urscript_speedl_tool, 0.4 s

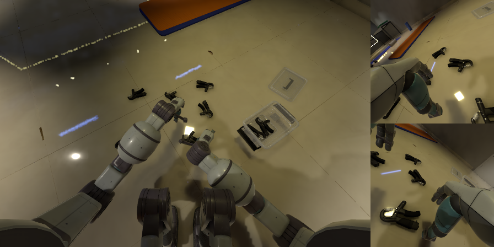R 114 772 182, 1 100 0, 62 0 78, 90, tips 22 2 153, 30 113 155, 6 113 155. L -41 719 355, 1 100 0, -27 0 -96, 90, tips 21 -3 153, 30 -113 155, 6 -113 155. Base. Head 0 69. Camera 917, 0 93 36, 100 0 0

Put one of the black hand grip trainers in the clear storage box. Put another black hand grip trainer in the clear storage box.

speedl(in_tool([0.077, -0.056, 0.091, 0.00, 0.01, 0.00]), a=5) # right
rq_move(60) # right
set_thumb([0.000, 0.000, 0.000]) # right
set_index([0.000, 0.000, 0.000]) # right
set_middle([0.000, 0.000, 0.000]) # right
speedl(in_tool([-0.174, 0.133, 0.052, 0.00, 0.00, -0.65]), a=5) # left
rq_move(62) # left
set_thumb([0.000, 0.000, 0.000]) # left
set_index([0.000, 0.000, 0.000]) # left
set_middle([0.000, 0.000, 0.000]) # left
set_base([0.000, 0.000, 0.000])
set_head([0.00, 0.00])
